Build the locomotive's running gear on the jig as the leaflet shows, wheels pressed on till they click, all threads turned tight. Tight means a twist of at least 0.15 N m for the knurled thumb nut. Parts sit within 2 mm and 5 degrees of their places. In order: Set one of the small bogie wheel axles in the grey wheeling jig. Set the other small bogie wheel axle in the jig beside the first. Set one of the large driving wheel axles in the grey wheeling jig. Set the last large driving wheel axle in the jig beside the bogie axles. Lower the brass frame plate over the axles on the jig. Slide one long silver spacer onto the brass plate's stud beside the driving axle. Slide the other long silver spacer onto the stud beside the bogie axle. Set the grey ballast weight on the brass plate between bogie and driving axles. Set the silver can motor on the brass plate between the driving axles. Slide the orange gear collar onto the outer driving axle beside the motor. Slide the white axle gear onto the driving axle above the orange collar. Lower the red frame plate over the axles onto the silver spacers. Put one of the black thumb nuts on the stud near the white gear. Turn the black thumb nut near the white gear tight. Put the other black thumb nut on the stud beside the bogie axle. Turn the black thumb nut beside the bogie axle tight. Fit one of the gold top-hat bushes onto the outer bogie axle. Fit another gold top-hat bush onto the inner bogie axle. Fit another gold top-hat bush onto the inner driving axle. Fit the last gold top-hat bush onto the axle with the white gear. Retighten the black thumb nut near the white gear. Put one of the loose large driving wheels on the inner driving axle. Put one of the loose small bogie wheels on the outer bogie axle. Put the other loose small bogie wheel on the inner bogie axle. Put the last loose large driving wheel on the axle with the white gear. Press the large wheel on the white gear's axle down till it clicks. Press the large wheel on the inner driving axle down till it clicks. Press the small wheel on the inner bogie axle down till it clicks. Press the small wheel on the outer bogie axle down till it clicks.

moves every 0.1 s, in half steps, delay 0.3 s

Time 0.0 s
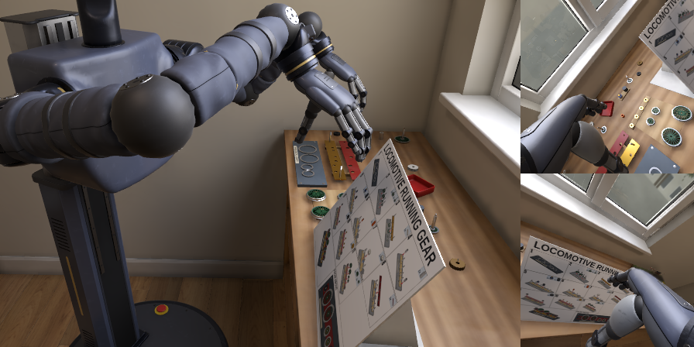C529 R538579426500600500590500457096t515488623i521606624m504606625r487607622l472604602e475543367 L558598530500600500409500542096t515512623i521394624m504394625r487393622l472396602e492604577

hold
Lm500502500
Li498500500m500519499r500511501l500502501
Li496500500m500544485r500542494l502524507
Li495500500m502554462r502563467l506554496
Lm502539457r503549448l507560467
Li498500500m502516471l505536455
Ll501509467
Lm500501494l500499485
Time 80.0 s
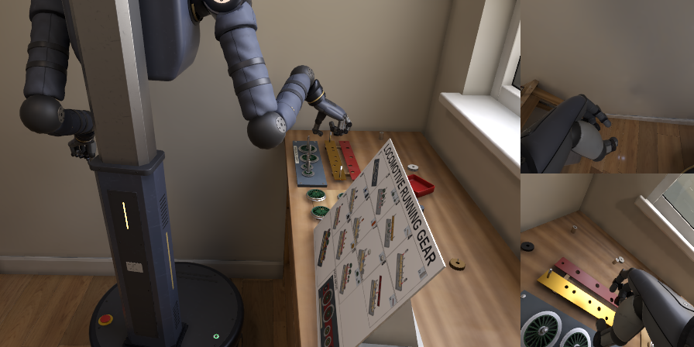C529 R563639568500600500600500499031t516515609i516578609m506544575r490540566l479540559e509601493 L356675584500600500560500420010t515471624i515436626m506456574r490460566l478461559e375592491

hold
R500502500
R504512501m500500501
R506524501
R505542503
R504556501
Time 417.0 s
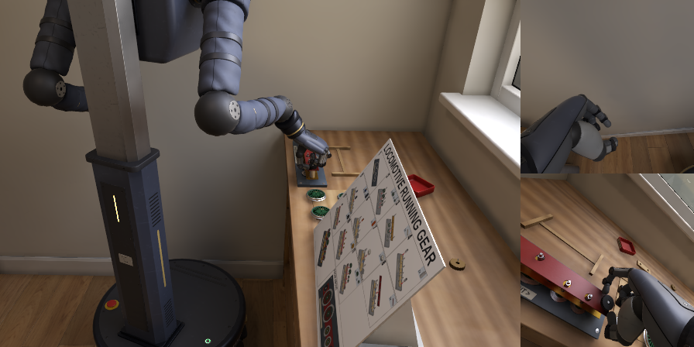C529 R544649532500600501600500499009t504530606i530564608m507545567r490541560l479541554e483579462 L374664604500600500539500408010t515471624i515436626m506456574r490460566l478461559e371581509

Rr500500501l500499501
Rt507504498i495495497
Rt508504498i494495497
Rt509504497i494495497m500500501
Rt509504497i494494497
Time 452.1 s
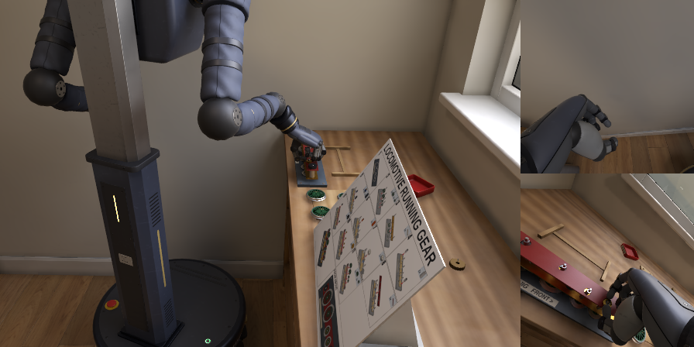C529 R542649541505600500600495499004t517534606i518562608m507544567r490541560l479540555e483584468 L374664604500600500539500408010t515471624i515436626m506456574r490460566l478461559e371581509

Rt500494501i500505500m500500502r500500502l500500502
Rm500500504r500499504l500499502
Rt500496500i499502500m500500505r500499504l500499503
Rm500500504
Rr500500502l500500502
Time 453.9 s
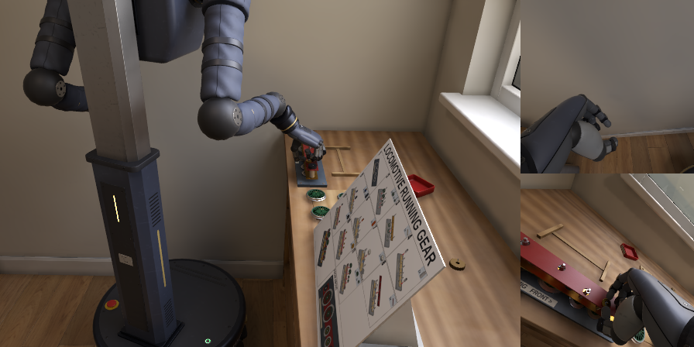C529 R542649541505600500600495499005t517532606i518560608m507543574r490540566l478539559e483584468 L374664604500600500539500408010t515471624i515436626m506456574r490460566l478461559e371581509

Rt500501498i501495498m500500497r500501498l501500498
Rr500500497
R500498498t501503498m500500497l501500497
R500498496m500500497r500500497
R500498496500500498500m500500497r500500497l500500498
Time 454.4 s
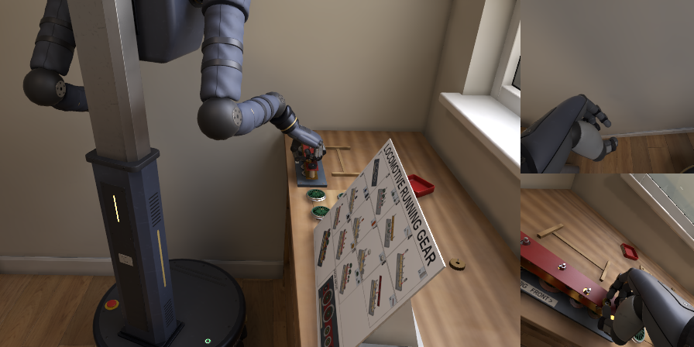C529 R542649541505600500600495499004t517533606i518561608m507543573r490540566l479539559e483584468 L374664604500600500539500408010t515471624i515436626m506456574r490460566l478461559e371581509

Rt500503499m500500497r500500497l500500498
R500500504m500500497r500500497l500501498
R500500506m500500497l501501498
R498500506
Rm500501498r500501499l500501499
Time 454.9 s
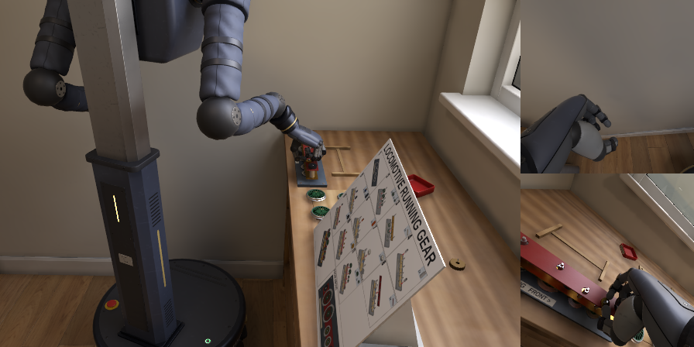C529 R542648540505600500600495499004t518533606i518560608m507544568r490540561l479539555e483583467 L374664604500600500539500408010t515471624i515436626m506456574r490460566l478461559e371581509

R498500504
R500502504
R500504502r500501499
hold
R500502500
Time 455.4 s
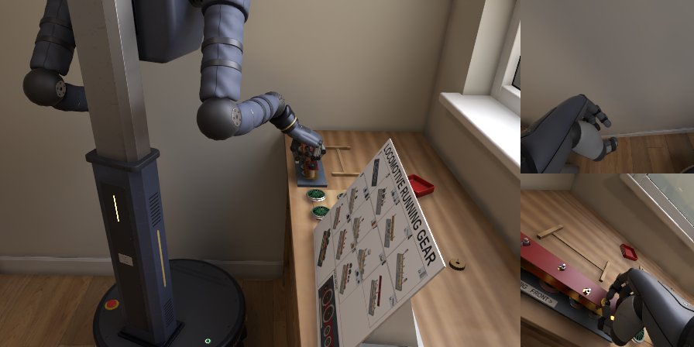C529 R542648541506600500600494499004t517533606i518560608m507544564r490541558l478541553e483584468 L374664604500600500539500408010t515471624i515436626m506456574r490460566l478461559e371581509

hold
hold
Ri500497499
Rt500501500i500499500
R498500500t500499500i500501500
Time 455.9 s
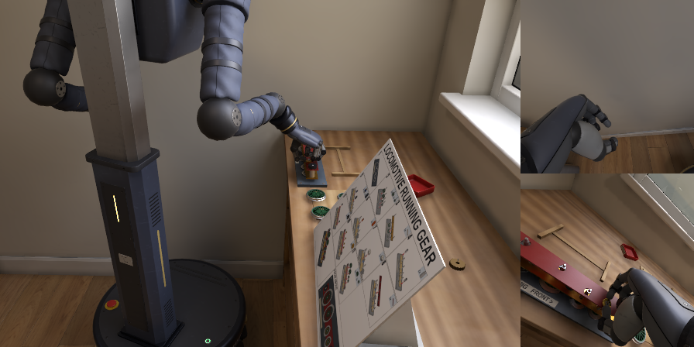C529 R542649541506600500600494499004t517533606i518561608m507545564r490542558l478541552e483584468 L374664604500600500539500408010t515471624i515436626m506456574r490460566l478461559e371581509

Rt500497500i500502500
Rt500496500i500504500
Rt500495500i500505499m500500501
Rt500495500m500499505r500498503l500499502
Ri499503500m500499507
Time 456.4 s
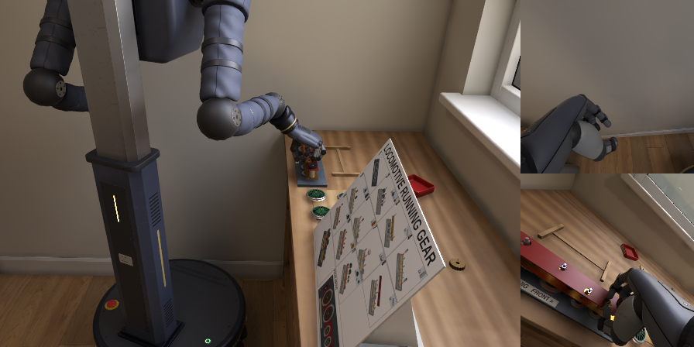C529 R542649541505600500600495499006t517532606i518562608m507545564r490542558l478541552e483584468 L374664604500600500539500408010t515471624i515436626m506456574r490460566l478461559e371581509

Rm500500506r500499505l501497503
Rm500500504r500500504l501498503
Rm500500503r500501503l501499503
Rr500500502
Rr500500502l500500501
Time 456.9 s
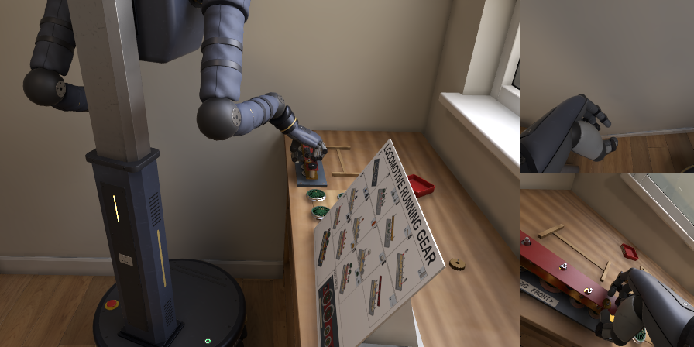C529 R542649541506600500600494499014t517526606i517568608m507544571r490540561l478539555e483584468 L374664604500600500539500408010t515471624i515436626m506456574r490460566l478461559e371581509

R500498500l500500501
R500488500
R500476500l500501501
R500458500e510492490
R506446492
R528450468
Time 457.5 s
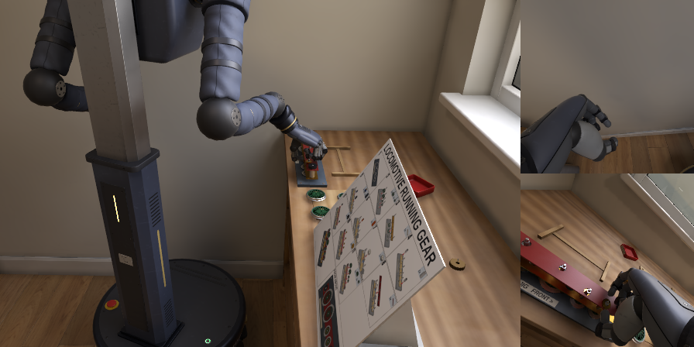C529 R542648541506600500600494499015t517526606i517568608m507544574r490540566l479538558e483584468 L374664604500600500539500408010t515471624i515436626m506456574r490460566l478461559e371581509

R550464444500502500500
R566484428500504500500
R572498422500504500500e530450458
R572506420500504500500
R572508420500504500500
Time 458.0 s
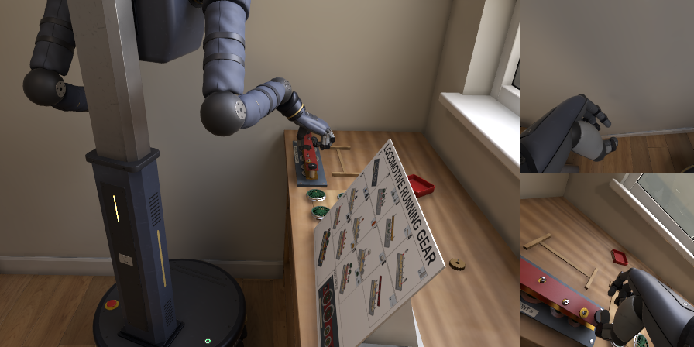C529 R547636535506600500600494498015t517526606i517568608m507544574r490540566l479539559e486578462 L374664604500600500539500408010t515471624i515436626m506456574r490460566l478461559e371581509

R572512420500504500500e510476484
R570520424498504500500e504490494
R560538432498504500500e510500502
R548552446500504498500e514506506
R526552470e508516512
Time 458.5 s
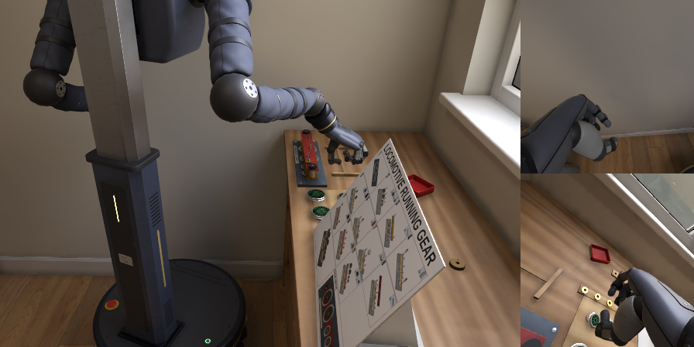C529 R567638513505600500600495494015t517526606i517568608m507544574r490540566l479539559e493567453 L374664604500600500539500408010t515471624i515436626m506456574r490460566l478461559e371581509

R508540492e500522514
R500520500e498516510
hold
hold
hold
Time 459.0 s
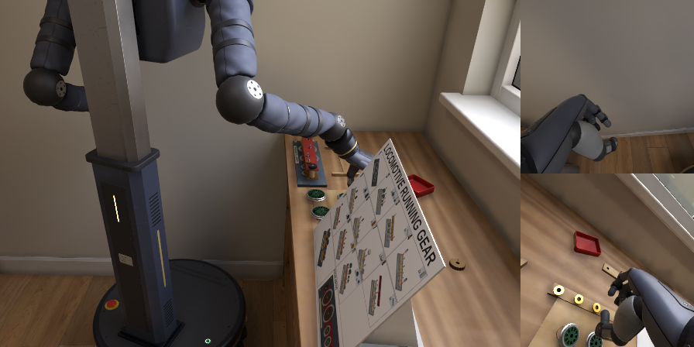C529 R578650501505600500600495492015t517526606i517568608m507544574r490540566l479539559e495569455 L374664604500600500539500408010t515471624i515436626m506456574r490460566l478461559e371581509

R502508500
R504518500
R504530500
R502536498500502502500
R500532498
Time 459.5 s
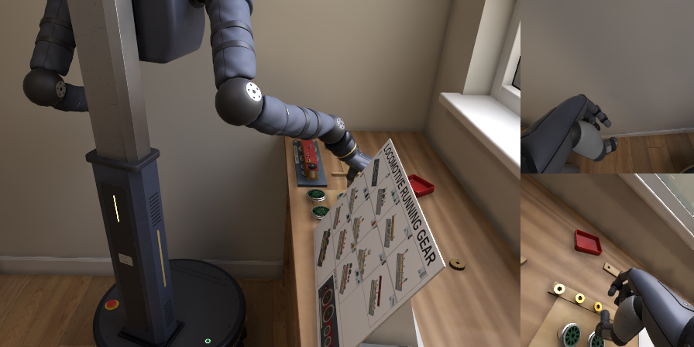C529 R578651501505600500600495492015t517526606i517568608m507544574r490540566l479539559e495570455 L374664604500600500539500408010t515471624i515436626m506456574r490460566l478461559e371581509

R500522500
R500510500
hold
R498500500
hold
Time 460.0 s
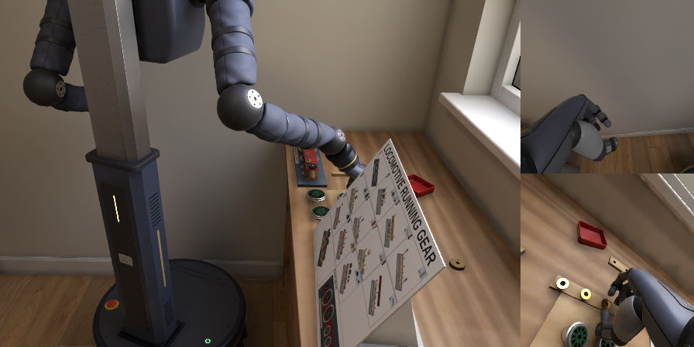C529 R578659501505600500600496491015t517526606i517568608m507544574r490540566l479539559e495574459 L374664604500600500539500408010t515471624i515436626m506456574r490460566l478461559e371581509

Rt500504500i500496500
Rt500505500i500495500
Ri500495500
Ri500495500
Rt500501500i500495500
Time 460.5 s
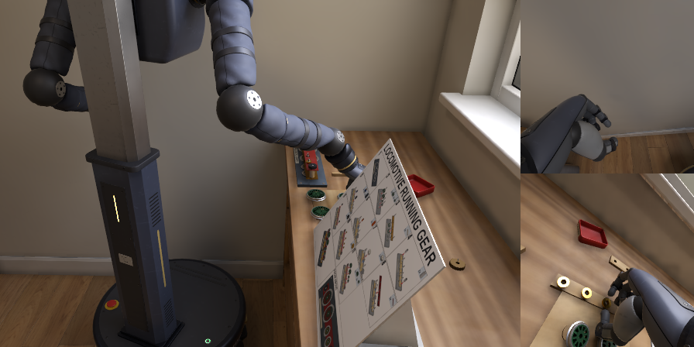C529 R578659501505600500600495491014t517527606i517567608m507544574r490540566l479539559e495575459 L374664604500600500539500408010t515471624i515436626m506456574r490460566l478461559e371581509

Rt500502500i500495500
Rt500503500i500495500
Rt500500499i500498499
Rt501503498i501496497m500500498r500501498l500500498
Rm500500497r500500497
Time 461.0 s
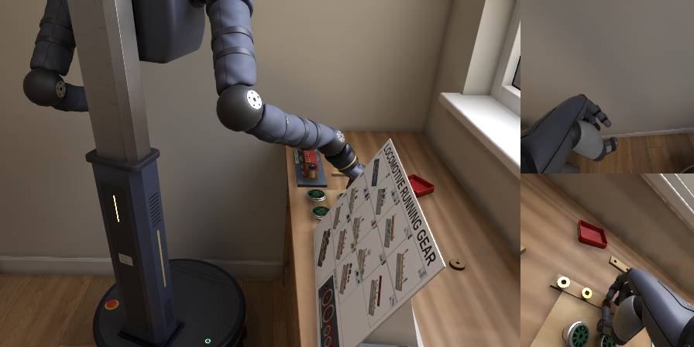C529 R578659501505600500600495491005t517531606i518559608m507544574r490540566l479539559e495575459 L374664604500600500539500408010t515471624i515436626m506456574r490460566l478461559e371581509

Rt501505498i501496498m500500497r500500497l501500497
Rt501503498m500500497r500500497
Rt500502499i500496499m500500497r500500497l501501498
Rm500500497r500501498l500501498
hold
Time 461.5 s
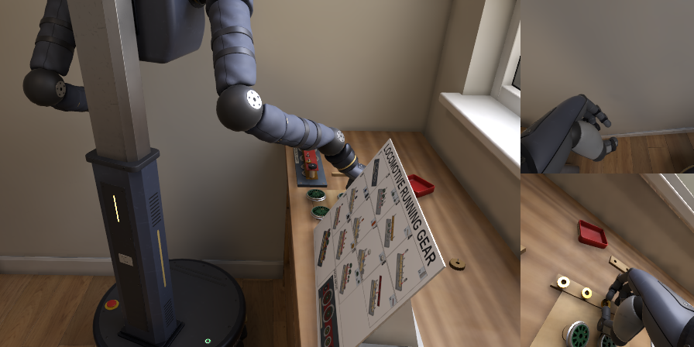C529 R578659501505600500600495491004t518532607i518559608m507544571r490540563l479539557e495575459 L374664604500600500539500408010t515471624i515436626m506456574r490460566l478461559e371581509

R502500500
R502496500
R500490500
R500478500
R498468500
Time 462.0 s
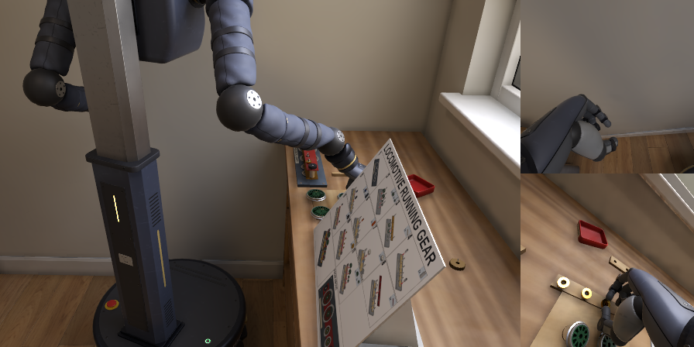C529 R578659501505600500600495491004t517532607i518559609m507544567r491541560l479540554e495575459 L374664604500600500539500408010t515471624i515436626m506456574r490460566l478461559e371581509

R492446510500498500500
R482430526e500468476
R466442550500496500500
R450464570500496502500
R442482580500496502500
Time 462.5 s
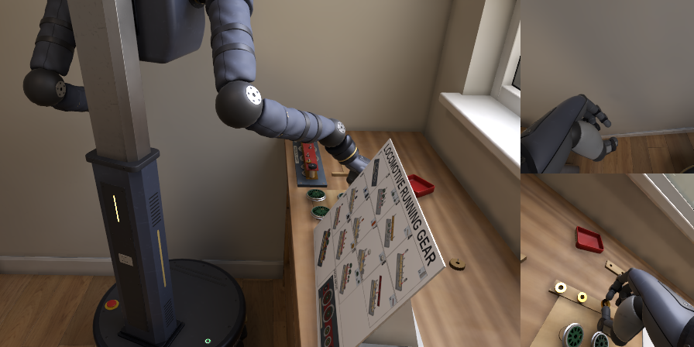C529 R578651502505600500600495492004t517532607i518559609m507544567r491541560l479540554e495571456 L374664604500600500539500408010t515471624i515436626m506456574r490460566l478461559e371581509

R442494584e484538530
R442500584500498502500e486540534
R442500584500496502500e486542538
R440500584e482544542
R440500582500496502500e482544546
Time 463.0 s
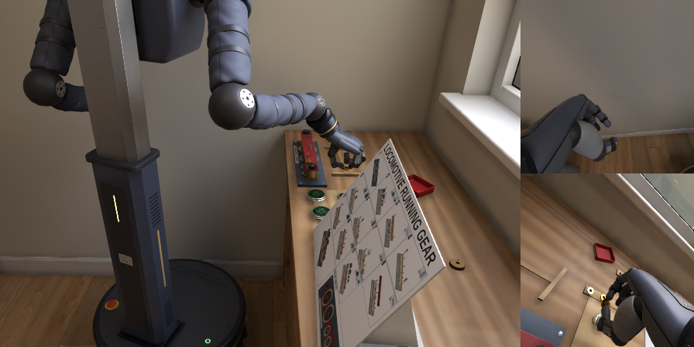C529 R565642520504600500600496495004t517532607i518559609m507544567r491541560l479540554e491574458 L374664604500600500539500408010t515471624i515436626m506456574r490460566l478461559e371581509

R442502580502496502500e482540548
R448504574e498532542
R462504556500498500500e508522530
R476506534500498502500e516510516
R488504514e514502504
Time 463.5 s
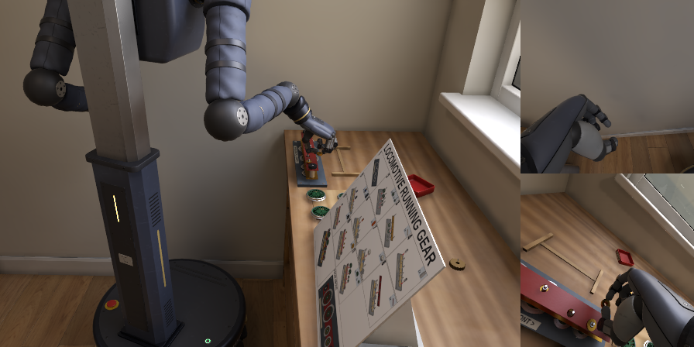C529 R549642543503600500600497498004t517532607i518559609m507544567r491541560l479540554e486586470 L374664604500600500539500408010t515471624i515436626m506456574r490460566l478461559e371581509

hold
R500500500
hold
hold
R502504500
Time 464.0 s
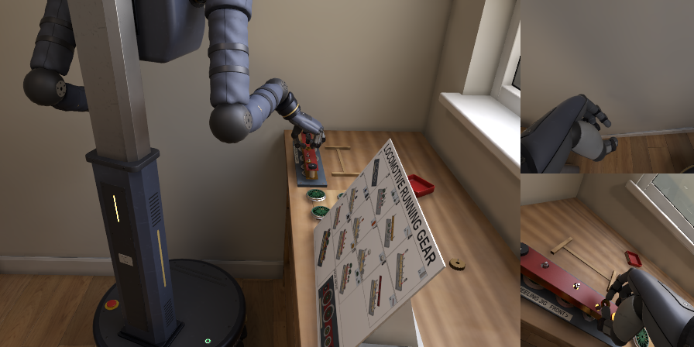C529 R542643551502600501600498499004t517532607i518559609m507544567r491541560l479540554e489589475 L374664604500600500539500408010t515471624i515436626m506456574r490460566l478461559e371581509

R502508498
R500510498
R500510500
R500512500
R500512500
R500512500
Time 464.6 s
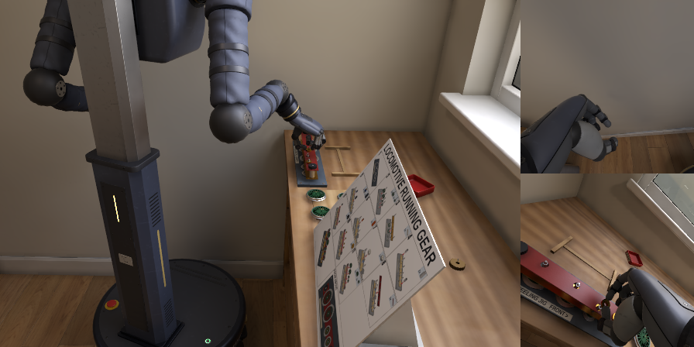C529 R543644551502600501600498499004t517532607i518559609m507544567r491541560l479540554e489589475 L374664604500600500539500408010t515471624i515436626m506456574r490460566l478461559e371581509

R500510502
R500510500
R498512500
R500512500
R502506500
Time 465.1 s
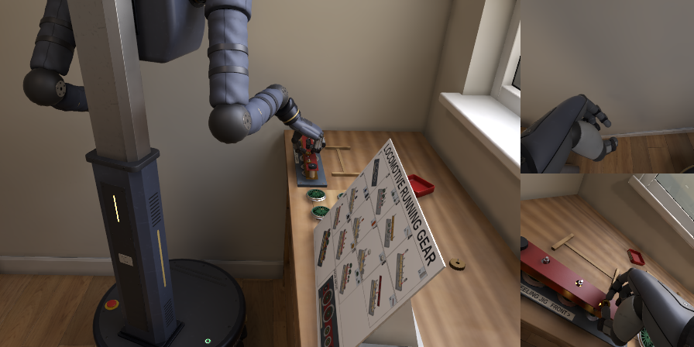C529 R543647551502600501600498499004t517532607i518559609m507544567r491541560l479540554e488589476 L374664604500600500539500408010t515471624i515436626m506456574r490460566l478461559e371581509

R500502500
Ri501496498
hold
Rt500503498r499501499
Rt500502498i500497498
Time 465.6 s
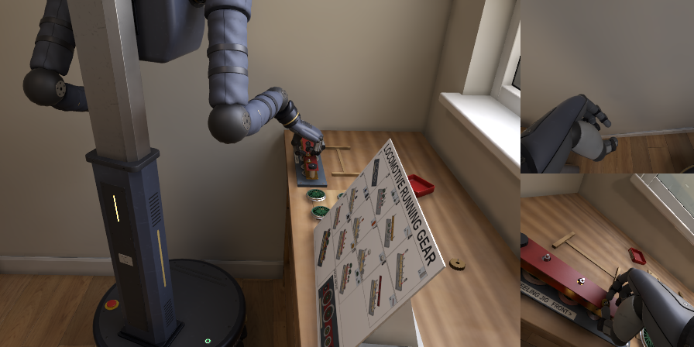C529 R543649551502600501600498499004t517532607i518559609m507544567r491541560l479540554e488590476 L374664604500600500539500408010t515471624i515436626m506456574r490460566l478461559e371581509

Rt500501499i500499499r501500500
Rt500499500i500501500r501499501
Rt500497500i500502500
Rt500496500i500504500
Rt500493500i499508500m500500502r499500501l500500501
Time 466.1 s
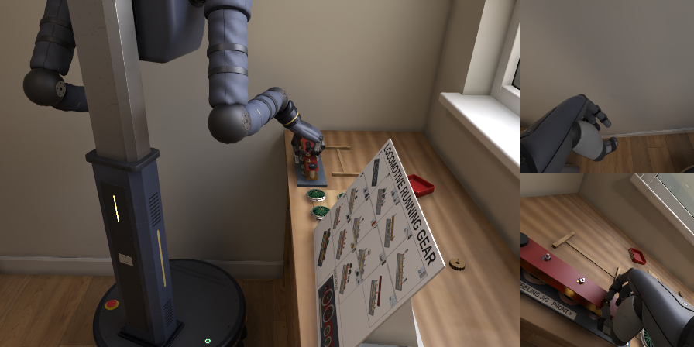C529 R543649551502600501600498499004t517532607i518559608m507544567r490541560l479540554e488590476 L374664604500600500539500408010t515471624i515436626m506456574r490460566l478461559e371581509

Rt500496500m500500504r499500502l500499502
Rm500500505l500498503
Rt500501500m499500504r500500502l500499503
Rr500500502
Rm500500502r500500502l500500502
